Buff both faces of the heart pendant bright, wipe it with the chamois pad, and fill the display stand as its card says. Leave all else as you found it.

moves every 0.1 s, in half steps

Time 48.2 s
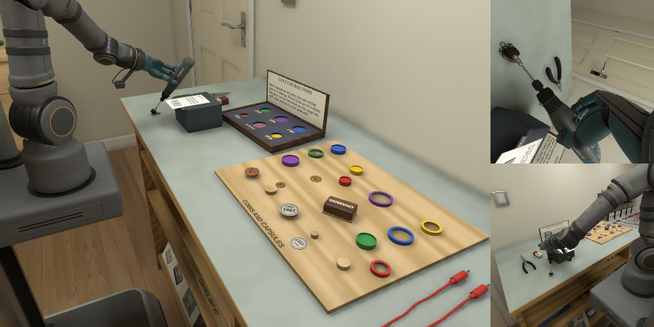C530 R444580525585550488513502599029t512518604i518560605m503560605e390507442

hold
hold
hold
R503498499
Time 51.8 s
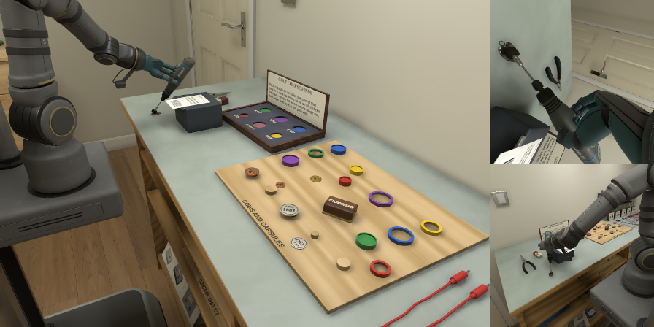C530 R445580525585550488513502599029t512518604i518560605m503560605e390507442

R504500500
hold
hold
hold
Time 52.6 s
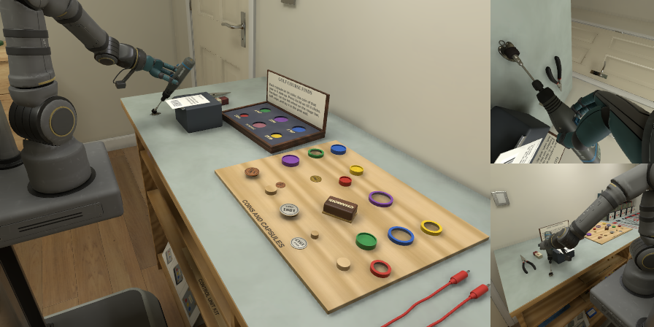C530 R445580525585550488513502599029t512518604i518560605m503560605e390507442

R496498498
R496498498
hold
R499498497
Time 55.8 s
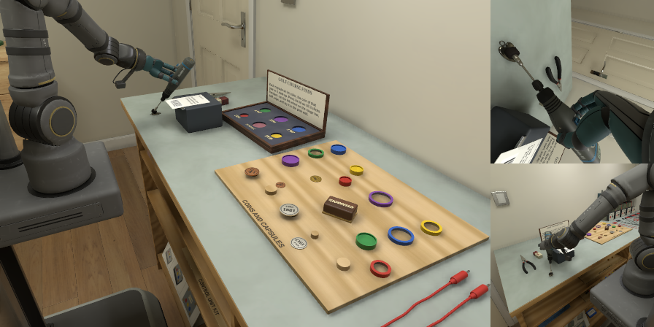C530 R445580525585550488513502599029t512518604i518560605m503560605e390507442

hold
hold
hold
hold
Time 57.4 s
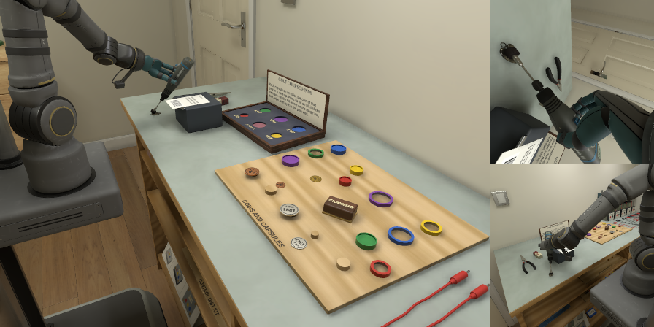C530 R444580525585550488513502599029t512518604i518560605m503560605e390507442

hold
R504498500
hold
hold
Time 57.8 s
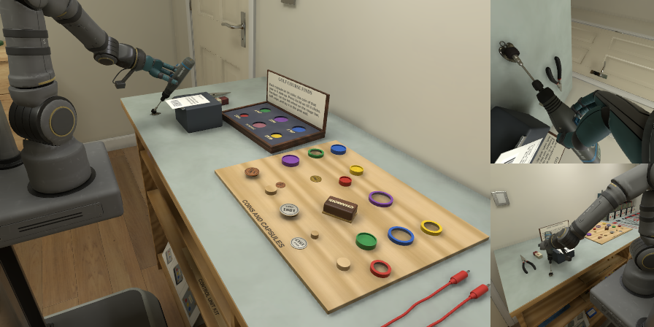C530 R445580525585550488513502599029t512518604i518560605m503560605e390507442

hold
hold
hold
hold
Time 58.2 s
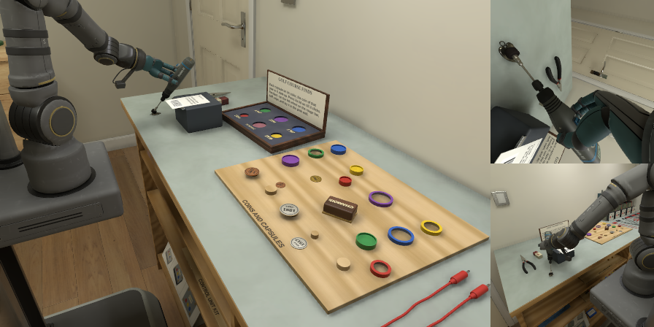C530 R445580525585550488513502599029t512518604i518560605m503560605e390507442

R503498499
R504498500
hold
R504500500
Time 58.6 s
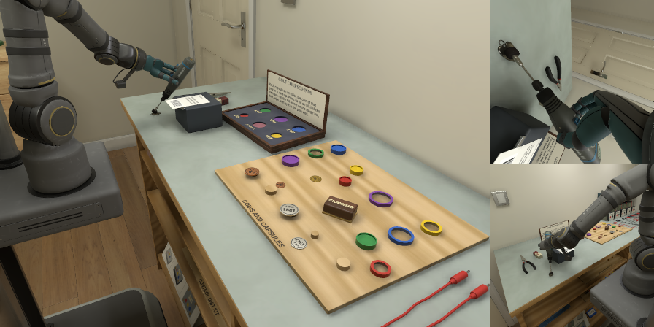C530 R445580526585550488513502599029t512518604i518560605m503560605e390507442

hold
hold
hold
R501498498
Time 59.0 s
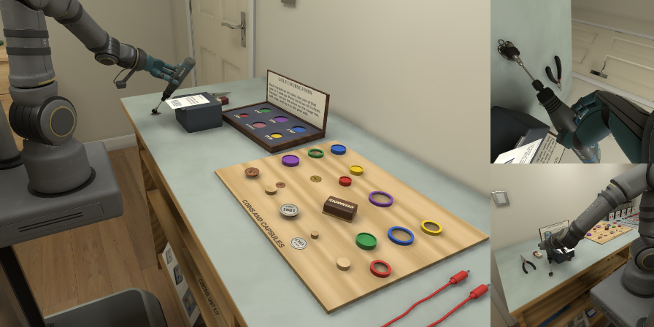C530 R445580526585550488513502599029t512518604i518560605m503560605e391507443

R499498497
R497498496
hold
R496498498
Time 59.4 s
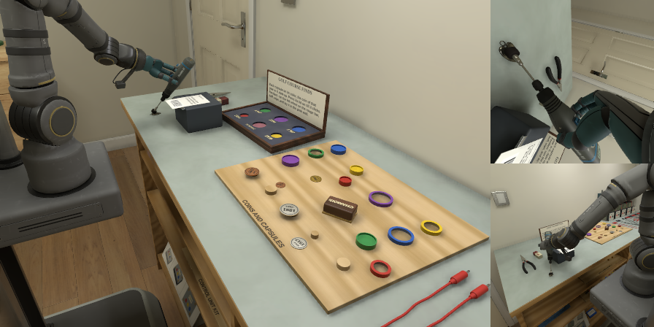C530 R445580525585550488513502599029t512518604i518560605m503560605e390507442

R496498498
hold
hold
hold
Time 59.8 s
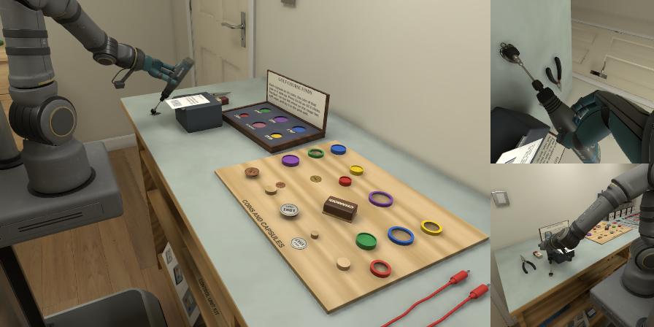C530 R444580525585550488513502599029t512518604i518560605m503560605e390507442

hold
R503498499
R504498500
hold
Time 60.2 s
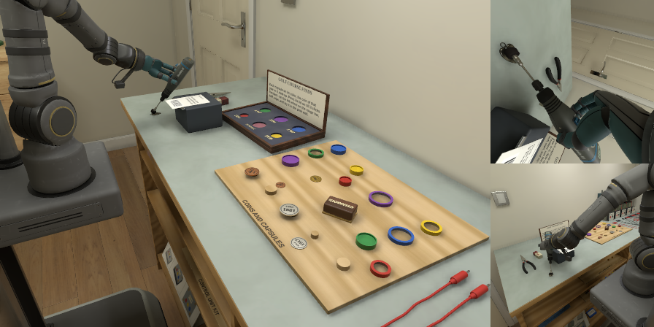C530 R444580525585550488513502599029t512518604i518560605m503560605e390507442

R506500501
hold
R506498501
hold
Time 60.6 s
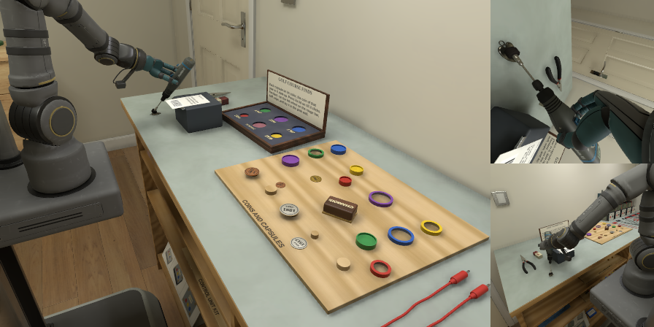C530 R445580526586550488513502599029t512518604i518560605m503560605e391507442

hold
hold
hold
R501500498
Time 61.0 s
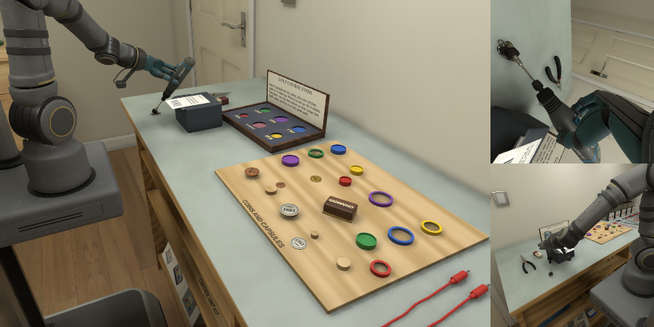C530 R445580526585550488513502599029t512518604i518560605m503560605e391507442

R499500497
R497500496
R497498496
R497498496
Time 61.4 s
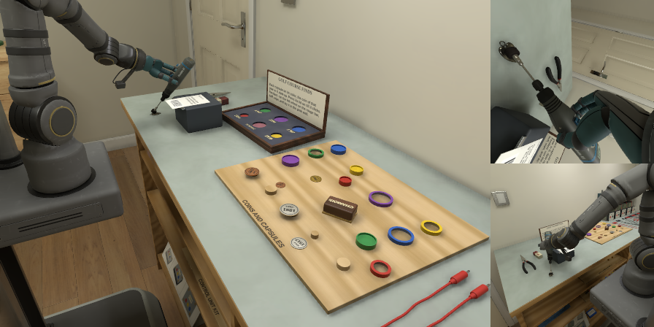C530 R445580525585550488513502599029t512518604i518560605m503560605e390507442

R497498496
hold
hold
hold
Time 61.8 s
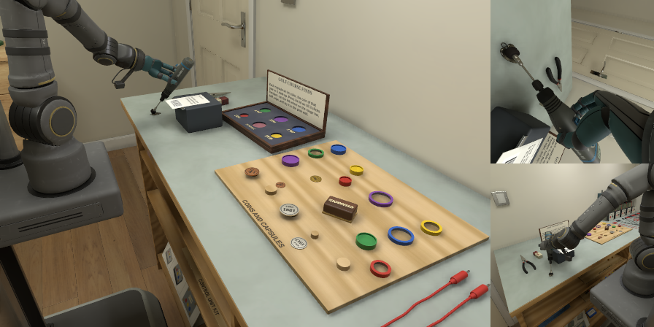C530 R444580525585550488513502599029t512518604i518560605m503560605e390507442

hold
R503498499
R504498500
hold
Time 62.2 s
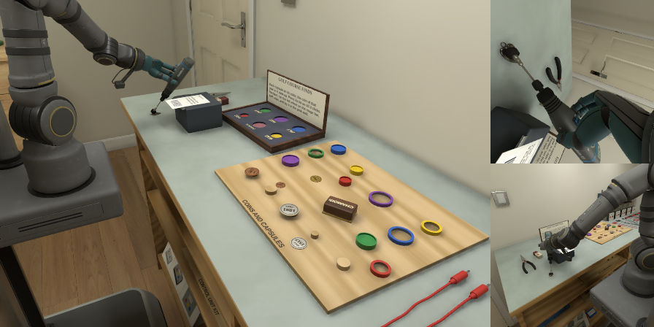C530 R444580525585550488513502599029t512518604i518560605m503560605e390507442

R506498501
hold
R506498501
hold
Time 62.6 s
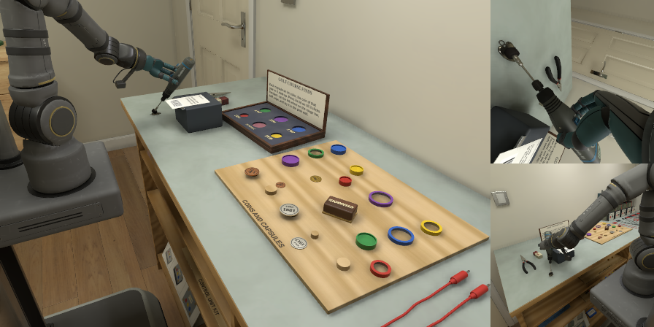C530 R445580526585550488513502599029t512518604i518560605m503560605e390507442

hold
hold
hold
R501500498
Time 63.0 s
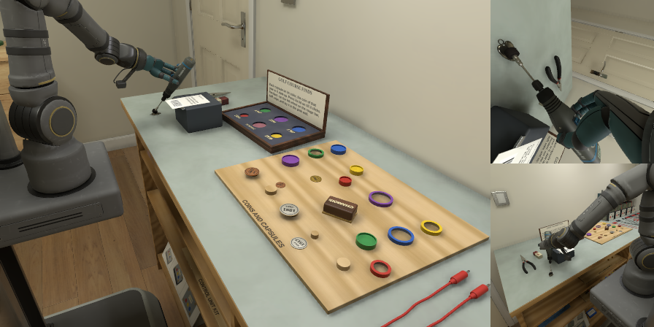C530 R445580526585550488513502599029t512518604i518560605m503560605e391507442

R499500497
R497500496
R496498498
R496498498
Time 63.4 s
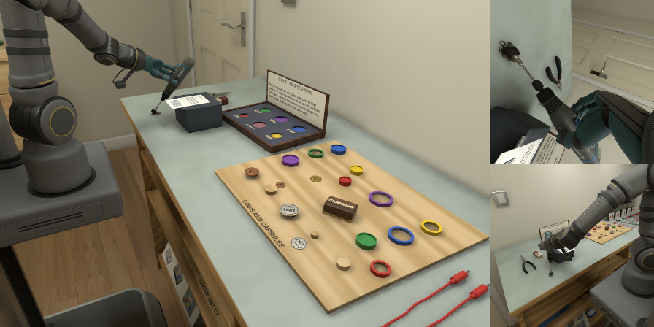C530 R445580525585550488513502599029t512518604i518560605m503560605e390507442

R496498498t501525492m501490496
hold
R499498497
hold
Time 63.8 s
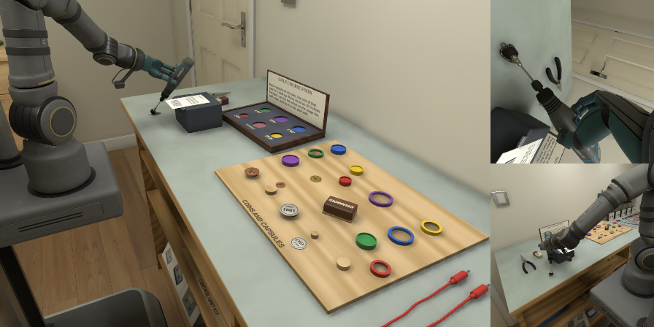C530 R444580525585550488513502599029t512518604i518560605m504560605e390507442

hold
R503498499
R504498500
hold
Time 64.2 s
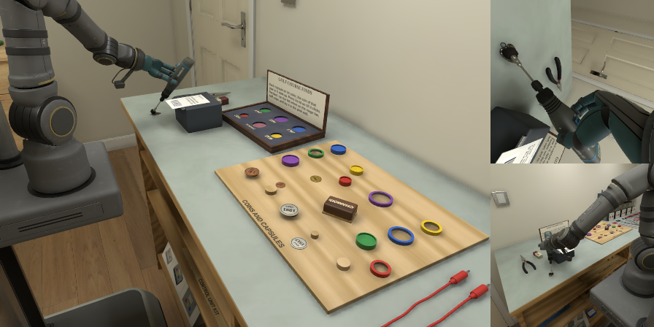C530 R444580525585550488513502599029t512518604i518560605m504560605e390507442

R504500500
hold
hold
R503498499
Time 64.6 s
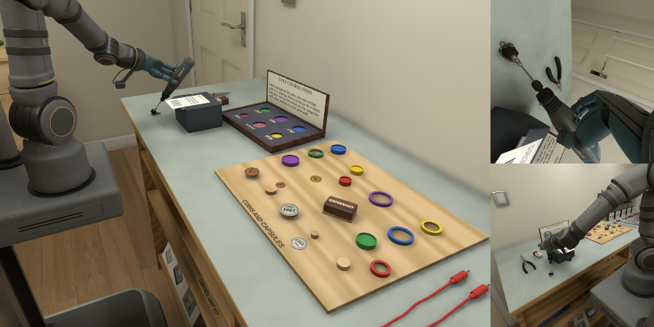C530 R445580525586550488513502599029t512518604i518560605m504560605e390507442

hold
hold
hold
hold
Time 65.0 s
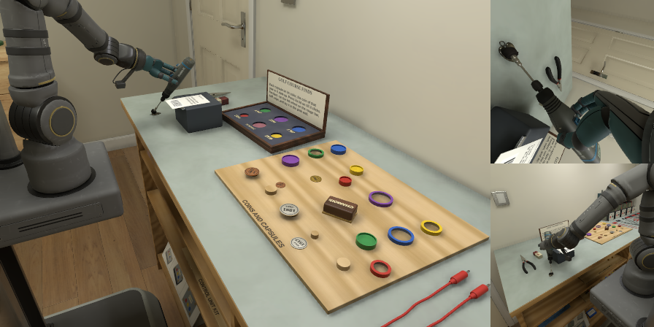C530 R445580525585550488513502599029t512518604i518560605m504560605e390507442

hold
hold
R503498499t503525492i499485496m500490497
R504498500
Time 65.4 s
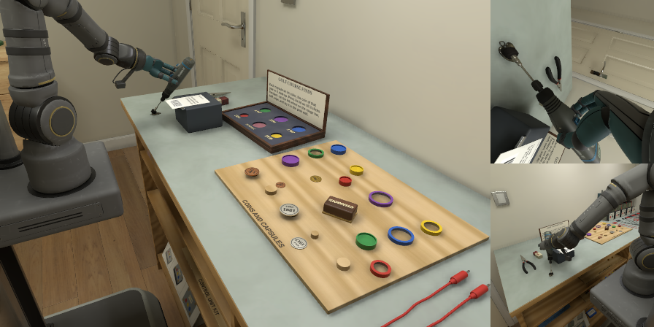C530 R445580525585550488513502599029t512518604i518560605m504560605e390507442

hold
hold
hold
hold
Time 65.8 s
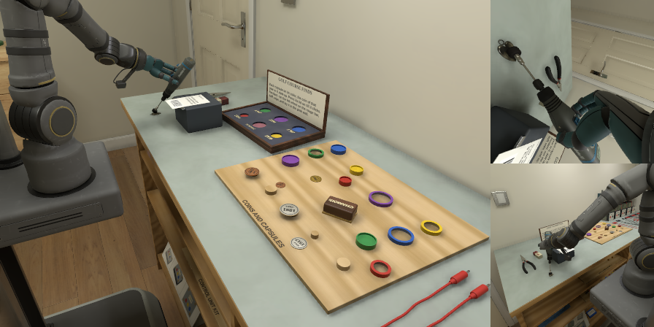C530 R445580526586550488513502599029t513518604i517560605m504560605e391507442

hold
R499500497t501524493i500486497m500491497
hold
R497498496
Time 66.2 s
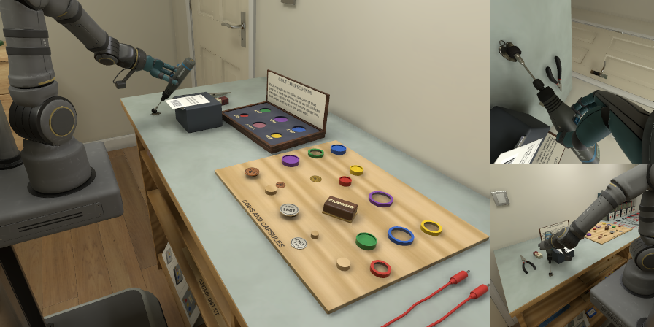C530 R445580525586550488513502599029t513518604i518560606m504560606e391507442

R497498496
R496498498t500522493i499486496
Rm500491497
R498498499t500521494i499487497
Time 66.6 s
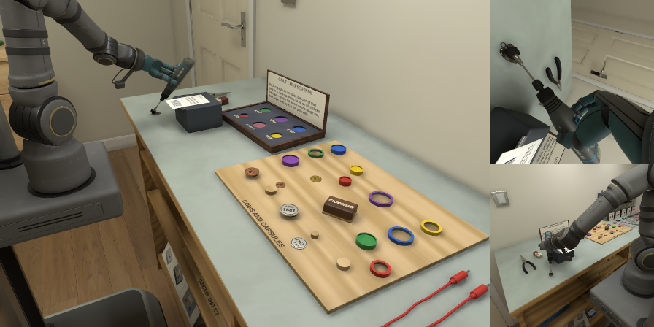C530 R444580525585550488513502599029t513518604i518560605m504560606e390507442

Rt501523494
R501498498t501524493i499486497
R503498499
R504498500
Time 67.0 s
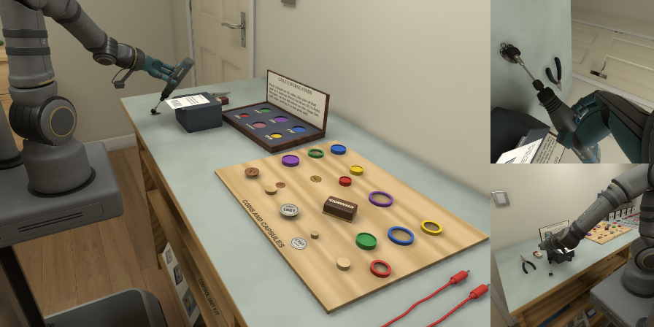C530 R444580525585550488513502599029t513518604i517560606m504560606e390507442

R507498499t501522493i500486496
hold
R506500501
R504500500
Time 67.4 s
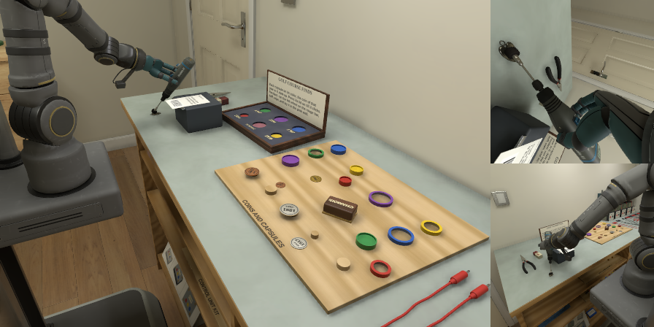C530 R445580525586550488513502599029t513518604i518560605m504560606e390507442

R504500500t501524493
hold
R503498499
hold
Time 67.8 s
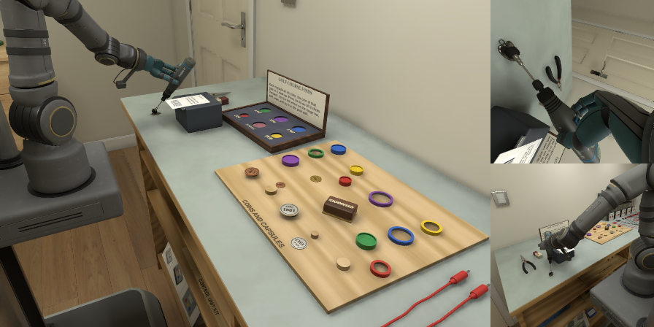C530 R445580526586550488513502599029t512518604i518560605m504560606e391507442

R501498498
R499498497
R497498496
R496498498
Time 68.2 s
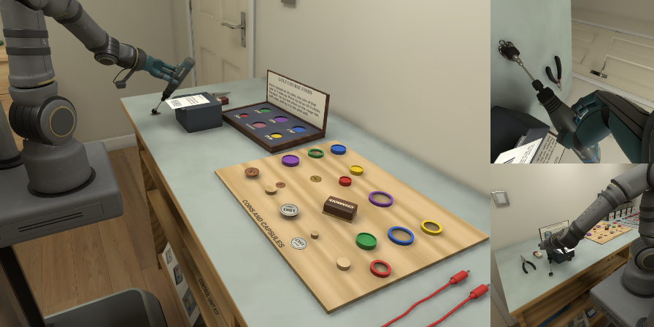C530 R445580525585550488513502599029t512518604i518560605m504560606e390507442

R496498498
R496498498
hold
hold
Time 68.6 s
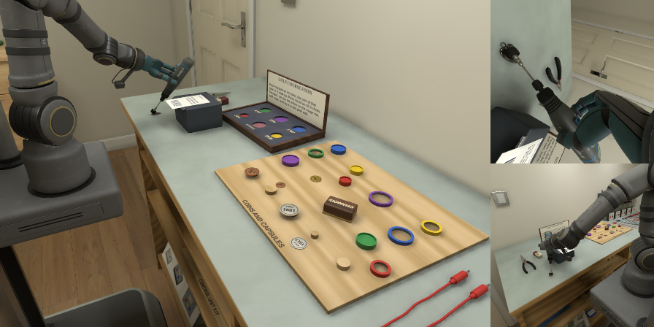C530 R444580525585550488513502599029t512518604i518560605m504560606e390507442

hold
hold
hold
R504498500
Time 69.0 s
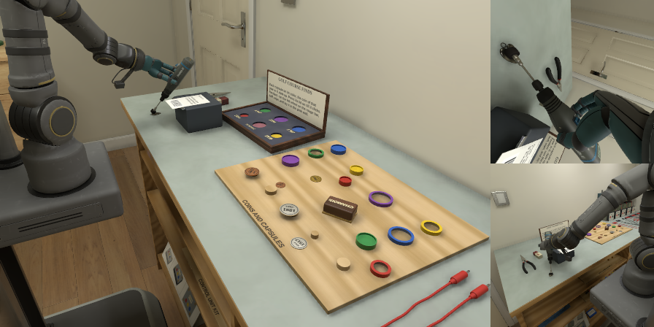C530 R444580525586550488513502599029t512518604i518560605m504560606e390507442

hold
R506500501
R506500501
hold
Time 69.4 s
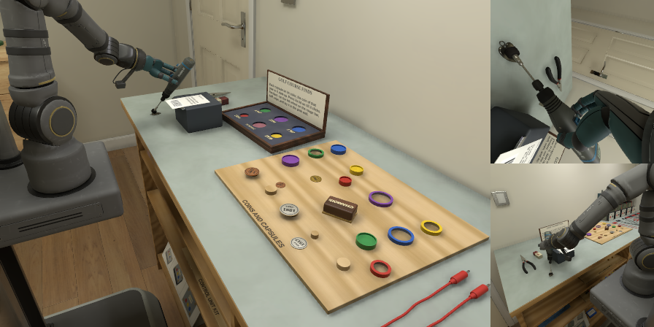C530 R445580526586550488513502599029t512518604i518560605m504560606e390507442

R505498498
hold
R503498499
hold
